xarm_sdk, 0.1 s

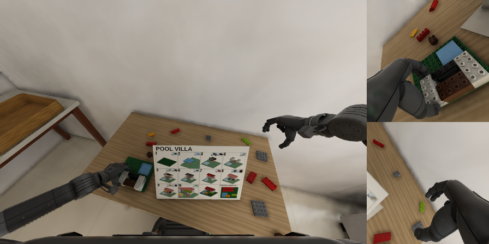R 367 -372 313, 0 0 -100, 97 26 0, 68, tips 15 5 124, 23 89 125, 6 89 125, -10 40 66, -21 39 59. L 299 320 47, 0 0 -100, -97 26 0, 58, tips 16 -10 124, 24 -83 125, 6 -83 125, -10 -43 56, -22 -42 51. Base. Head 0 47. Camera 70 0 724, 68 0 -73, 0 -100 0
right.set_servo_cartesian([366.6, -372.3, 313.3, 179.9, 0.3, 105.1])
right.set_gripper_position(606)
right.move_thumb(14.7, 5.2, 124.2)
right.move_index(23.3, 88.5, 125.0)
right.move_middle(6.4, 88.6, 125.0)
right.move_ring(-9.8, 40.3, 66.0)
right.move_little(-21.3, 38.8, 59.3)
left.set_servo_cartesian([298.6, 320.4, 46.8, 179.8, -0.2, -105.0])
left.set_gripper_position(516)
left.move_thumb(15.6, -10.0, 124.3)
left.move_index(24.2, -83.3, 125.2)
left.move_middle(6.5, -83.2, 125.2)
left.move_ring(-10.3, -42.7, 55.6)
left.move_little(-22.2, -41.9, 51.0)
base.move(0.0, 0.0, 0.0)
head.move(0.0, 47.0)

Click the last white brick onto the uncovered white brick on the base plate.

right.set_servo_cartesian([366.8, -372.1, 313.3, 179.9, 0.3, 105.1])
right.move_thumb(14.8, 5.5, 124.2)
right.move_ring(-9.9, 40.8, 65.5)
right.move_little(-20.6, 39.0, 58.5)
left.set_servo_cartesian([297.8, 319.7, 45.4, 179.9, -0.2, -105.0])
left.set_gripper_position(449)
left.move_thumb(15.4, -12.0, 124.2)
left.move_index(24.2, -82.8, 125.2)
left.move_middle(6.4, -82.3, 125.2)
left.move_ring(-10.6, -42.1, 56.0)
left.move_little(-21.8, -41.9, 51.2)
